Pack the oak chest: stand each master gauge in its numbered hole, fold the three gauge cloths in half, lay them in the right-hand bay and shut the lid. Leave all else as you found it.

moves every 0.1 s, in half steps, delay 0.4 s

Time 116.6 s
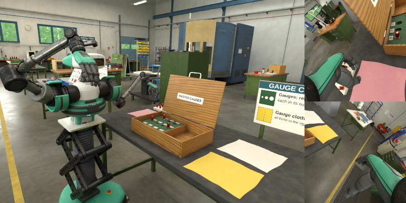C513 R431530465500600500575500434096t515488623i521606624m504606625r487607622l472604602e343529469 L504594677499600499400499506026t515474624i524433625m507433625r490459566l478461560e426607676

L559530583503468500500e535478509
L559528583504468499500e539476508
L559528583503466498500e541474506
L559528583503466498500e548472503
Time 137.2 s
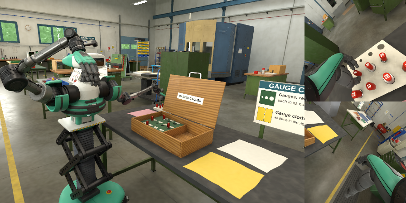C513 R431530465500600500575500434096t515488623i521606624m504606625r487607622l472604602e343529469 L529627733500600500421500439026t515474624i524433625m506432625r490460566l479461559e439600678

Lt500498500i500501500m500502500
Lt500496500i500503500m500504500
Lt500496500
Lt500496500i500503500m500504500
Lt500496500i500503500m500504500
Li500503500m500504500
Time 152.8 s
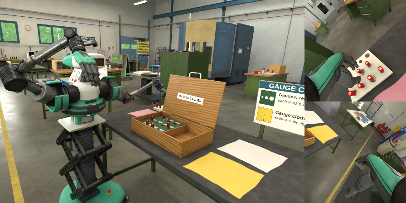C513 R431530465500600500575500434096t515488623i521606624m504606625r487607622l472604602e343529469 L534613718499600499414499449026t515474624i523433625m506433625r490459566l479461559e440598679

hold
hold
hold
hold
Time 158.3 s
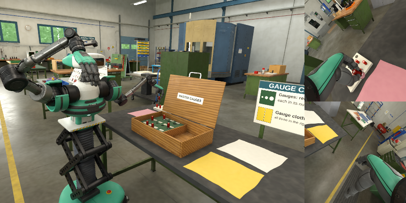C513 R431530465500600500575500434096t515488623i521606624m504606625r487607622l472604602e343529469 L517600695501600501403501475009t516467624i523444625m505442625r490457556l478458551e429603678

L442472413497532502500e538540468
L452472408497530502500e522516486
L462476403498530501500e495490509
L480478399498526501500e479466529
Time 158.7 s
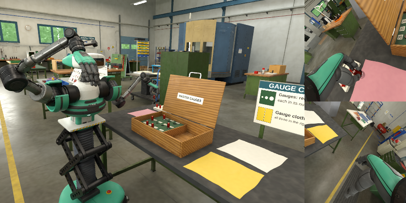C513 R431530465500600500575500434096t515488623i521606624m504606625r487607622l472604602e343529469 L505594678501600501400501499009t516467624i523444625m505442625r490457556l478458551e425607676

L497482396498520501500e478448540
L517488395498514501500t500485495e492432545
L534494397498510501500
L547500400
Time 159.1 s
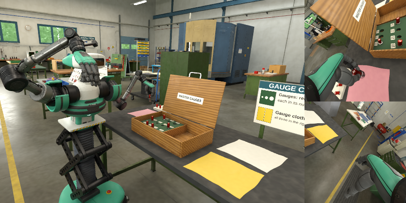C513 R431530465500600500575500434096t515488623i521606624m504606625r487607622l472604602e343529469 L496589659501600501402501520009t516467624i523444625m505442625r490457556l478458551e429611672

L553500403497504500500
L559504406e576452507
L561506409497498500500e583452499
L566510413497494500500e583448493
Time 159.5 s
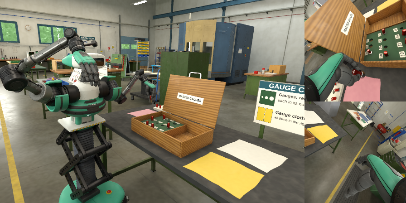C513 R431530465500600500575500434096t515488623i521606624m504606625r487607622l472604602e343529469 L499587639500600501404499529009t515467624i523444625m505442625r490457556l478458551e428599680

L572512416499492498500e583444486
L577518423499490498500e578444483
L580520427498488497500e574442475
L583526431499486498500e575446467
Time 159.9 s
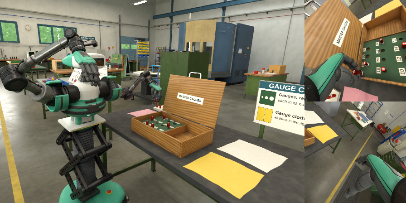C513 R431530465500600500575500434096t515488623i521606624m504606625r487607622l472604602e343529469 L511588620499600501404499529009t515467624i523444625m505442625r490457556l478458551e443589682

L584524432499484498500
L582530436499484498500
L577534440498484497500t499485495m501509495
L560544453499488498500
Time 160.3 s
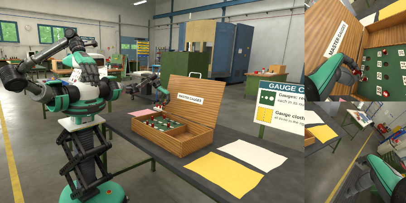C513 R431530465500600500575500434096t515488623i521606624m504606625r487607622l472604602e343529469 L526592605499600501403499522009t515467624i523444625m505442625r490457556l478458551e459578679

L541554471499492498500
L520558487
L508552497
L501540502
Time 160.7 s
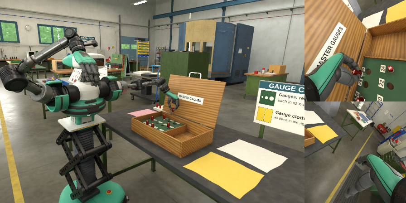C513 R431530465500600500575500434096t515488623i521606624m504606625r487607622l472604602e343529469 L540598594499600500401499513009t515467624i523444625m506442625r490457556l478458551e473567670

L501526502
hold
L500502500
hold
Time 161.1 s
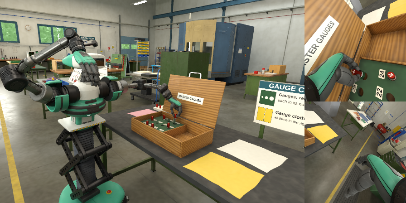C513 R431530465500600500575500434096t515488623i521606624m504606625r487607622l472604602e343529469 L546610590499600500400499510009t514467624i523444625m507441625r490457556l478458551e477565666

hold
Lt502485495i499506498
hold
hold
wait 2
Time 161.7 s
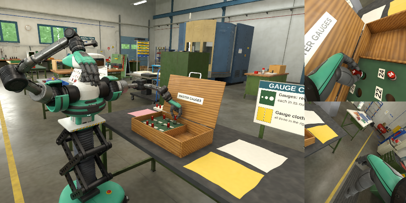C513 R431530465500600500575500434096t515488623i521606624m504606625r487607622l472604602e343529469 L546612590500600500400500510009t514467624i523444625m507441625r490457556l478458551e477565666

L498502501499498498500
L496506501
L496508501499500498500
L497508502
hold
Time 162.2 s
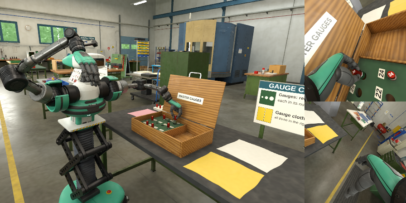C513 R431530465500600500575500434096t515488623i521606624m504606625r487607622l472604602e343529469 L546612590500600500400500510009t515467624i524444625m507441625r490457556l478458551e477565666

hold
hold
hold
L500500500
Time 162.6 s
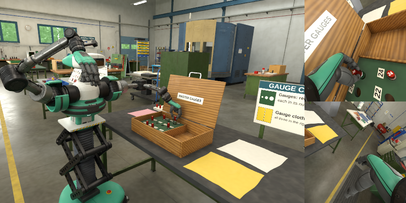C513 R431530465500600500575500434096t515488623i521606624m504606625r487607622l472604602e343529469 L545614590501600499400501509009t515467624i524444625m507441625r490457556l478458551e476566667

L500504500
L500506500
L499506498
L499506498
Lt503484495
hold
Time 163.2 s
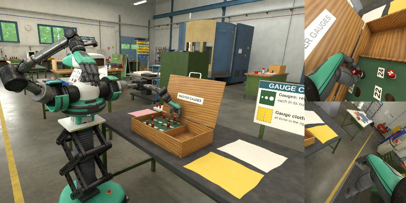C513 R431530465500600500575500434096t515488623i521606624m504606625r487607622l472604602e343529469 L545615590501600499400501509009t515467624i524444625m507441625r490457556l478458551e476566667

hold
L500504500
L500510500
L498514501
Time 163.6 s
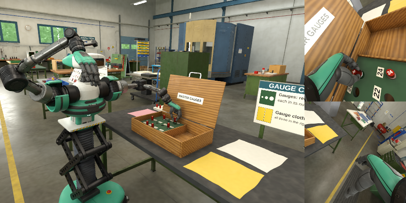C513 R431530465500600500575500434096t515488623i521606624m504606625r487607622l472604602e343529469 L545616590501600499400501509009t515467624i524444625m507441625r490457556l478458551e476566667

L498512501
hold
L500500500
L500498500
